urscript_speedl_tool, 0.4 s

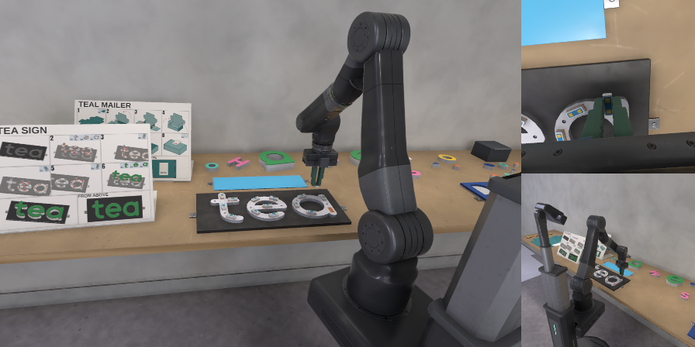R 231 519 1014, 0 100 0, 98 0 19, 11. Base. Camera 586, 3 44 90, 100 -6 0

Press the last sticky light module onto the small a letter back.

speedl(in_tool([-0.217, 0.035, -0.002, 0.00, 0.00, 0.00]), a=5)
rq_move(255)
set_base([0.000, 0.000, 0.000])
